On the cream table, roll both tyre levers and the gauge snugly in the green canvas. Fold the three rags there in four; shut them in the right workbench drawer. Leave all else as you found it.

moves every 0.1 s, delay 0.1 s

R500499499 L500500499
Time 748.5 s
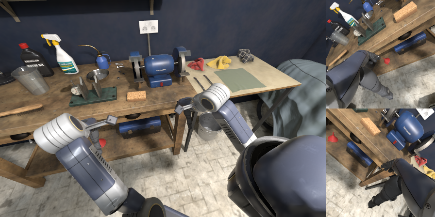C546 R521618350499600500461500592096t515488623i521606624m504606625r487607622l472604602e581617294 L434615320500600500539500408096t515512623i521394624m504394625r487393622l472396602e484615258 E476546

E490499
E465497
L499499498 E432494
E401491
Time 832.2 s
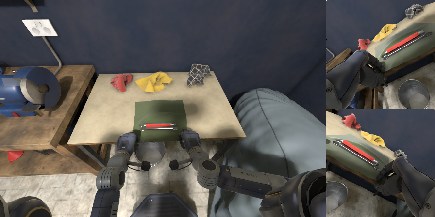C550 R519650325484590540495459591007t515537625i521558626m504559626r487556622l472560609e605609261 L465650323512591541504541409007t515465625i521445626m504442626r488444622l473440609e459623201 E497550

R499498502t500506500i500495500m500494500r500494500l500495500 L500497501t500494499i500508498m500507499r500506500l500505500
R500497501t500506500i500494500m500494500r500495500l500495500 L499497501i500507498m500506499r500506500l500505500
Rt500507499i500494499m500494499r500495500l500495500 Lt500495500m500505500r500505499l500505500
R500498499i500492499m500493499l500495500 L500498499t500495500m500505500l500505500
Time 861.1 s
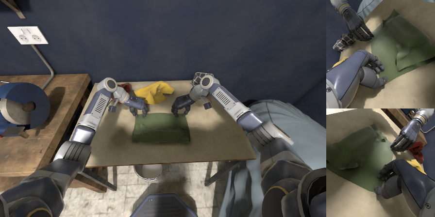C550 R522650363498600500400498495018t515529624i521561625m504562625r487562622l472564609e584601300 L465649362502600501400502495017t514470625i521439625m504439625r487439622l472437609e421614291 E497550

R498501499t500504500i500495500m500495500r500495500l500495500 L502501499t501493500i500505500m500505500r500506500l500506500
R498501499i500495500m500495500r500495500l500495500 L502502499t500493500i500505500m500505500r500506500l500506500
R498501499t500504500i500495500m500495500r500495500l500495500 L502502499t500493499i500505500m500506500r500506500l501506500
R498501499t500504500i500494500m500495500r500495500l500495500 L502502499t500492499i500506500m500506500r500506500l501506500
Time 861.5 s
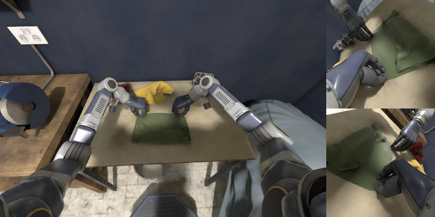C550 R521650363498600500400498495009t514532624i521556626m504556625r487556622l472557609e583601300 L466649362502600501400502495005t515465625i521445626m504445626r487446622l472444610e421614292 E497550

R498501499t501505500i500494500m500495500r500495500l500495500 L502502499t500492499i500506500m500506500r500506500l500506500
Rt501505500i500494499m500495500r500495500l501495500 L502502499i500506499m500506500l500505500
R498502499t500506500i500494498m500494500r500495500l501495500 L502502499t500493499i500506498r500503499
Rt500507500r500496500 L502502499t500493499
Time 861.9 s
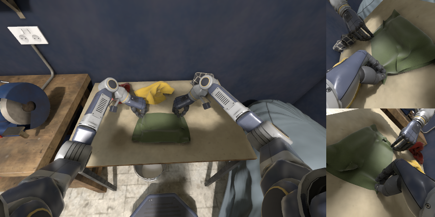C550 R520649363498600500400498495002t515534625i521551626m504550626r487550622l472551609e583601300 L466649362502600501400502495000t515460625i521450625m504452626r487452622l472450610e421614292 E497550

R499502500t500506499m500499499 Lm500502499
R499502500t501511497i499494498m500497498l500499500 L502503499t501493498m500502499
R498502499t502516495i499492497m500496498 Lt502489496i499505498m501503498
R499502499 Lt502486495i499507498m501504498
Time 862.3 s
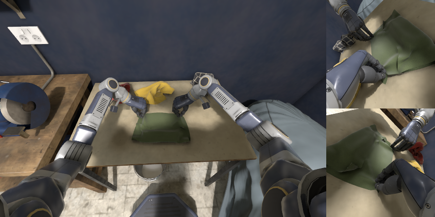C550 R520649363498600500400498495000t515536625i521548625m504548625r487547622l473549609e583601301 L467649362502600501400502495000t514459625i522450625m504453626r487453621l472451610e422614292 E497550

hold
hold
R500501499 L500502499
hold
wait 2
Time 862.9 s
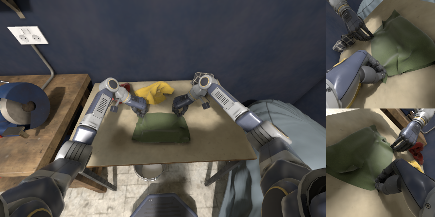C550 R520649363497600500400497495000t515536625i521548625m503547625r487547622l473549609e583601300 L467649362502600501400502495000t515458625i522450626m504453625r487453621l472451610e422614292 E497550

R500498498t502516494i499492497m501497498 L501498497t502486494i498508497m500504498
R500494497t502523491i499488495m501495497 L501494496t503479491i498512495m500506497
R501491496t503523491 L500490496t503478491
R501489495t502523491m501494497 L500488495t503478491i498513495
R501488493t502519492 L500487493
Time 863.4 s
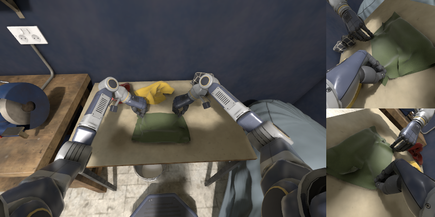C550 R520647361497600500400497495000t515542623i524543623m504548625r487547622l473549609e584601299 L467647360502600500400502495000t515455624i523450626m503454625r487453621l472451610e421614291 E497550

R501486492 L500486491
R502485491 L499486490i496512495
R502486491 L499487491t501502500i497499500m501496500r500496500l500496500
R500492494 L499491494
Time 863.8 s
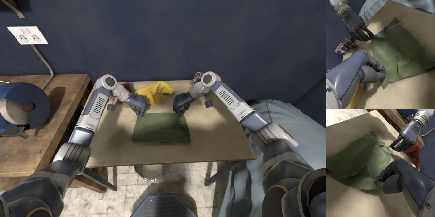C550 R521640358497600500400497495000t515543623i525544624m504549626r487547622l473549609e587600298 L467640357502600501400502495000t514456624i522450625m503453625r487453621l472450610e420615290 E497550

Lt501501500
Lt501497499
Li501500500
hold
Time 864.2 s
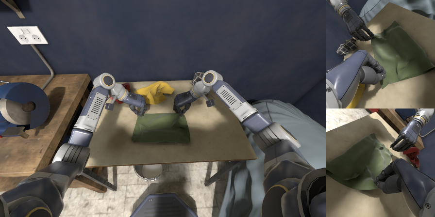C550 R520640357497600500400497495000t515543623i525544624m504549626r487547622l473549609e587600298 L467639356502600500400502495000t513459624i522451625m504450625r487449621l472447610e420615290 E497550

hold
Lt501497499i500499500
L500500500t501498499i500498500
L501502502t501504500i501490502m500495500r500494501l499495500
L502503504t501514501i501483502m500489501r500485501l499487501
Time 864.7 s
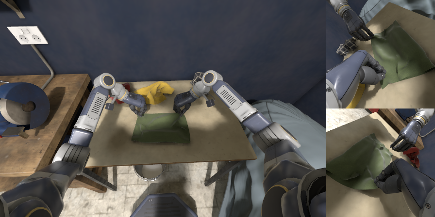C550 R520640357497600500400497495000t515543623i525544624m504549626r487547622l473549609e587600298 L467640357502600500400502495000t513460624i522450625m504449625r487448621l472446610e420615290 E497550

L502503505500500501500t501521500i501478501m500476502r500480501l500483500
L502503505i499482499m500483500r501487499l501484499
L503504505500500501500i499489498m500488499r500490499l501490499
L502504505l501494499
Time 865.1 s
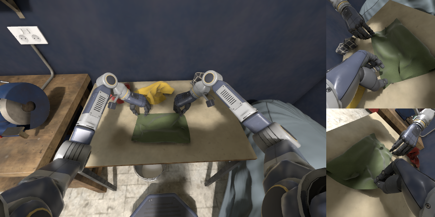C550 R520640357497600500400497495000t515543623i525544624m504549626r487547622l473549609e587600298 L468642360501600500400501495038t514480624i521427626m504428625r488428621l472426609e421613292 E497550

L502503506l500497500
L502503506t501500500
L502503505500500501500
L502504504
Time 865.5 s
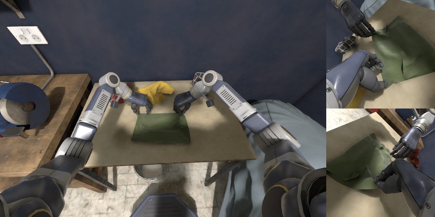C550 R520640357497600500400497495000t515543623i525544624m504549626r487547622l473549609e587600298 L469643362500600500400500495039t515480624i521426625m504426625r487426621l472424609e422612294 E497550

L501506503
L500509500
L500510499
L500510499
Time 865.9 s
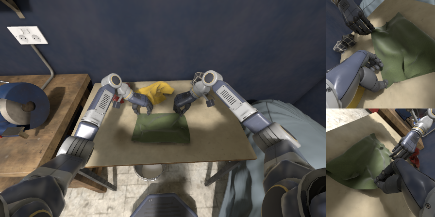C550 R520640357497600500400497495000t515543623i525544624m504549626r487547622l473549609e587600298 L469647363500600500400500495039t515480624i521426625m504426625r487426621l472424609e423612294 E497550

L500507499
L500504499
L500503499
L500503498
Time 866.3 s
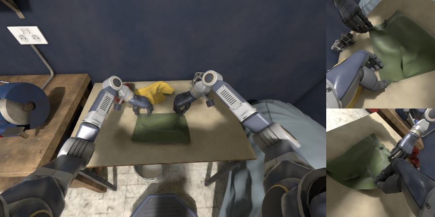C550 R520640357497600500400497495000t515543623i525544624m504549626r487547622l473549609e587600298 L469650364500600500400500495039t515480624i521427625m504427625r487426621l472424609e423613294 E497550

R500499499
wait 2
Lt500495500i500504500m500505500r500504500l500505500
hold
Li500504500r500504500l500505500
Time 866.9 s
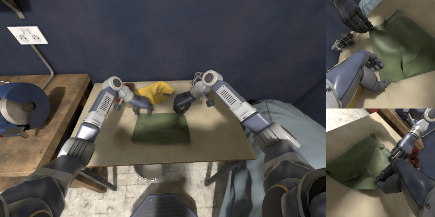C550 R520639357497600500400497495000t515543623i525544624m504549626r487547622l473549609e587600298 L469650364500600500400500495036t515479624i521428625m504429625r487428621l472427609e423613294 E497550

Lt500495500i500504500m500505500r500504500l500505500
Li500504500r500504500l500505500
Lt500495500i500504500m500505500r500504500l500505500
L499502499t500495500i500505500m500505500r500504500l501506500
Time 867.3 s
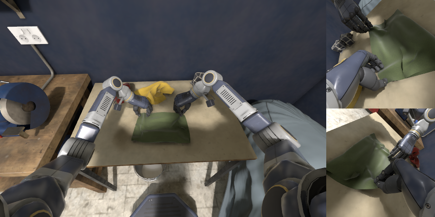C550 R520639358497600500400497495000t515543623i525544624m504549626r487547622l473549609e587600298 L469650364500600500400500495027t515475624i521432625m504434625r487433621l472433609e423613294 E497550

Lt500495500m500505500r500504500l501506500
Lt500495500i500505500m500505500r500504500l500506500
Lt500495500i500506500m500505500r500504500l500505500
Lt500494500i500506500m500505500r500504500l500505500
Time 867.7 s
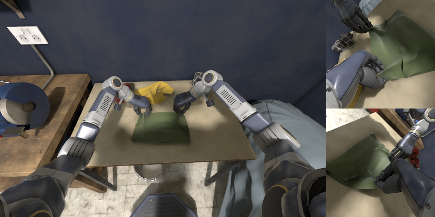C550 R520639357497600500400497495000t515543623i525544624m504549626r487547622l473549609e587600298 L470649364501600500400501495018t515470625i521436626m504439626r487438621l472440609e423613294 E497550

Lt500494500i500507500m500506500r500504500l500506500
Lt500494499i499508499m500506499r500504500l500505500
Lt500494500i499509499m500506499r500505500l500506500
Lt500495500i500503499m500507499r500505500l500505500
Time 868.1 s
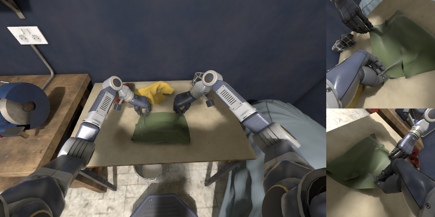C550 R520639357497600500400497495000t515544623i525544624m504550626r487547622l473549609e587600298 L470649364501600500400501495006t515463624i521441627m504444626r487444621l472447610e423613294 E497550

Lt500495500r500505500
Lt500493499m500502499r500505500
L498503499t500492499r500505500
Lt500495498i500502499m500504498r500503500l501498500
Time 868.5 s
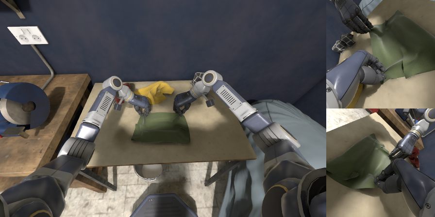C550 R520639358497600500400497495000t515544623i525544624m504550627r487547622l473549609e587600298 L470649364501600500400501495002t515460625i521442626m504443626r487450622l472451609e424613294 E497550

Lt501492497i499504499m501506498
L499502498t501489496i499507498m501507498
Lt501488496
hold
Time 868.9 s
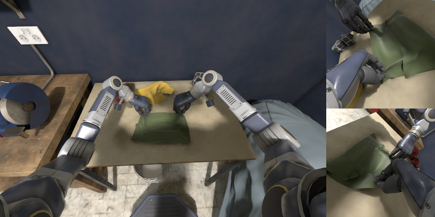C550 R520640357497600500400497495000t515544623i525544624m504550627r487547622l473549609e587600298 L470649364501600500400501495000t515458624i521444625m504444626r487451622l473449609e423613294 E497550

L498503499
Lm500507497
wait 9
L498502499
hold
L498503499
hold
hold
hold
hold
hold
L498497497t502484494i500508497m500508497
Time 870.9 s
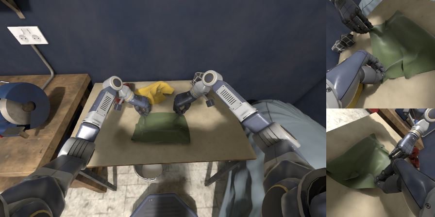C550 R520639358497600500400497495000t515544623i525544624m504550627r487547622l473549609e587600298 L470649364501600500400501496000t515458624i521444625m504444626r487451622l473449609e424613294 E497550

L497494496t503480491i499511496m501509496
L496493495t503480491
L496491494
L497488491
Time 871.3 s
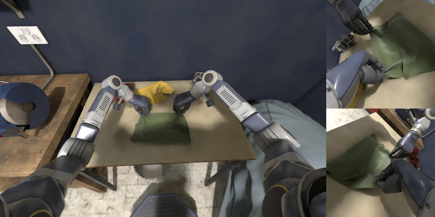C550 R520639357497600500400497495000t515544623i525544624m504551627r487547622l473549609e587600298 L469646362500600500400500495000t514455623i520444625m504445626r487451622l473449609e423613293 E497550

L498486489
L499485487m500509496
L499486488
L498491492
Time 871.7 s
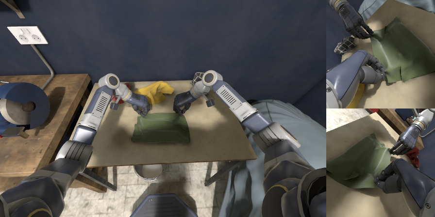C550 R520639357497600500400497495000t515544623i525544624m504551627r487547622l473549609e587600298 L469641358500600500400500495000t514455623i520444626m504445626r487451622l473449609e421615291 E497550

hold
Ll500501500
L500500499
hold
